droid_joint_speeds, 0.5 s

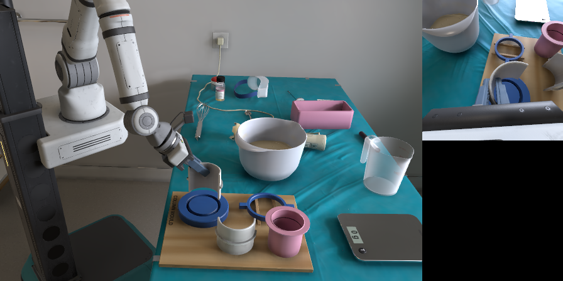R joints 93 33 125 92 39 28, 172 -501 124, 61 -35 -72, -45 -89 5, 12. Torso joints 490. Base. Camera -373 -1160 701, 57 66 -49, 76 -65 2

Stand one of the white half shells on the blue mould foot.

[-0.04, 0.06, 0.04, 0.27, 0.00, -0.06, 0.94, 0.000, 0.000, 0.000, 0.000]
